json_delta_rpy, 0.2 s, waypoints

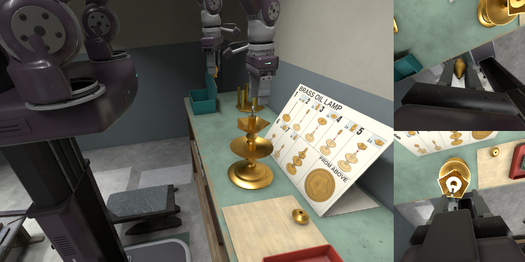R 501 -19 319, 1 0 -100, -1 -100 0, 58. L 424 235 352, 1 -1 -100, -58 -81 0, 29. Base. Camera 249 -589 553, 9 87 -49, 99 -15 -8

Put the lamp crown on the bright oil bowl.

{"right": {"position": {"x": 15.3, "y": -32.6, "z": -10.0}, "rotation": {"roll": -0.5, "pitch": -0.1, "yaw": 0.0}}, "left": {"position": {"x": 0.8, "y": 0.0, "z": -0.2}, "rotation": {"roll": -0.1, "pitch": 0.3, "yaw": -0.2}, "grip": 0.00}, "base": {"forward": -0.4, "left": 0.0, "turn_left": 0.0}}
